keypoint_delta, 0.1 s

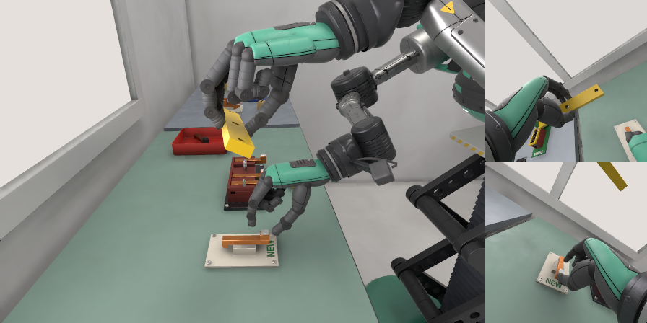R 24 318 420, -42 90 -12, -91 -42 5, 16, tips 15 26 124, 15 69 125, 6 44 74, -10 41 66, -21 39 60. L -14 111 350, -43 90 -1, 90 43 5, 21, tips 15 -28 124, 23 -65 125, 6 -65 125, -10 -43 56, -22 -42 51. Base. Camera 378, -2 43 90, 100 5 0

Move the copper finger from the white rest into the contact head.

R500511504500501497500501495t500500500i500500500m500500500l500500500 L500500500487493500514506501t501486496i499506498m500507497r500501500l501501501 B500500500
